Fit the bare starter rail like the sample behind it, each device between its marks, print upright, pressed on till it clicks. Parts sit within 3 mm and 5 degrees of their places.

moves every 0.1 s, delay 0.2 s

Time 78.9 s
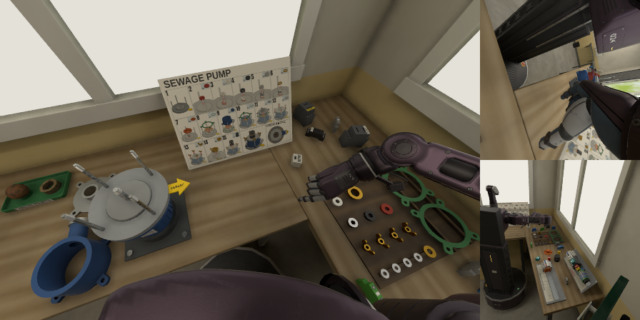C557 R549609297471589535423500437054t513494604i513584605m505537563r492534556l482533550e616554247

B506511524
B503505512
hold
hold
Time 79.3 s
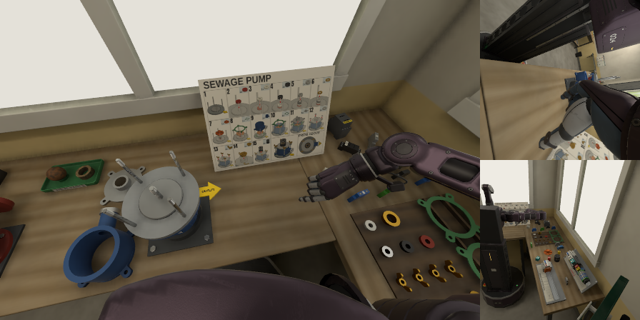C557 R550609297471589535423500437054t513494604i513584605m505537563r492534556l482533550e617554247

hold
hold
R504496509500504500500
R512493518500508500500
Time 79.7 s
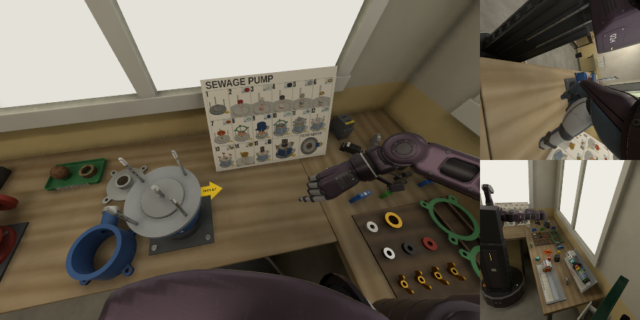C557 R549609297471589535423500437054t513494604i513584605m505537563r492534556l482533550e616554248

R518490527499513499500
R521488531499517499500
R521487533499519499500
R521487533499520499500
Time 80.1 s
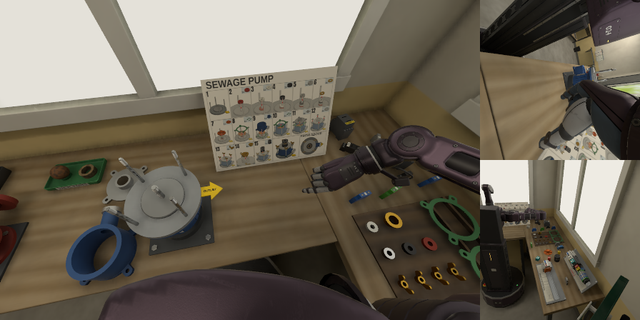C557 R554606304475589537417500445054t513494604i513584605m505537563r492534556l482533550e616553248

R520488532499521499500
R519488530499521500500
R518489529499521500500
R517489528499521499500
